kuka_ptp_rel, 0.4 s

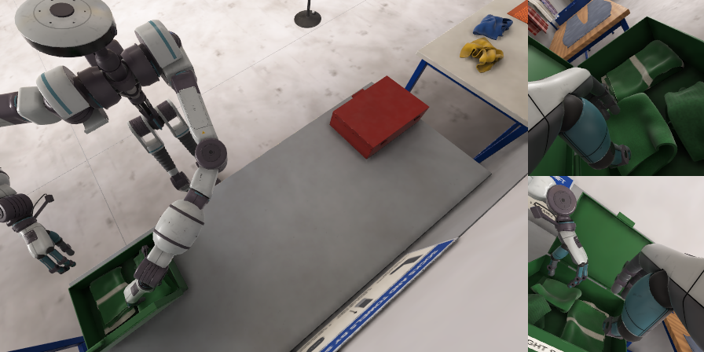R joints 95 119 -93 137 30 -21 60, 468 -528 1075, 42 -1 -91, 91 0 42, 45, tips 21 25 153, 30 90 155, 6 91 155. L joints 94 -8 -88 57 94 -51 -33, 694 -395 905, 0 -1 -100, 1 100 -1, 58, tips 21 -19 153, 30 -97 155, 6 -97 154. Torso joints 499. Base. Camera 1030 34 1988, -38 20 -90, 59 80 -7

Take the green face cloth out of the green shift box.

R: PTP_REL {A1 0.64, A2 0.14, A3 -0.72, A4 0.25, A5 -0.81, A6 -0.13, A7 0.42}
L: PTP_REL {A1 -0.23, A2 -0.18, A3 0.01, A4 -0.40, A5 -0.06, A6 0.07, A7 -0.29}
L: GRIP(58.1)
